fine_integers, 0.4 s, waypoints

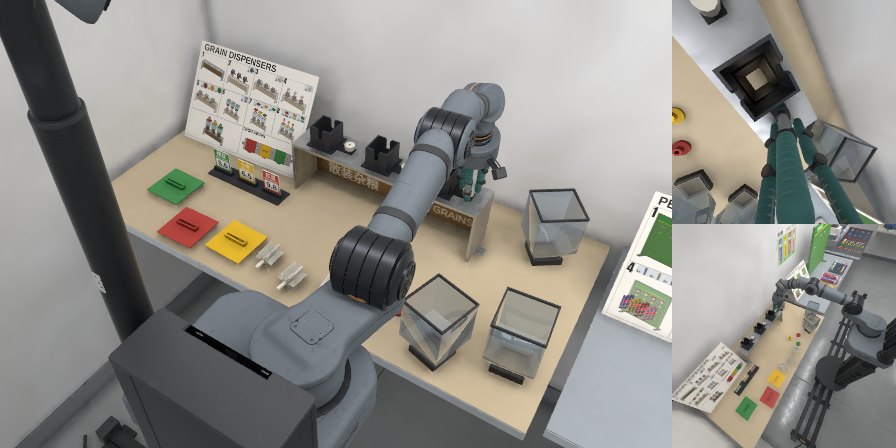R 795 29 186, 24 5 -97, 94 22 25, 28. Base. Camera -335 -327 1164, 60 40 -69, 54 -84 -1
79514,2935,18604,18515,23237,2859,2782,0,0,0

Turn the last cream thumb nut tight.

79573,3026,18533,27904,12648,3679,1793,-1,23,1
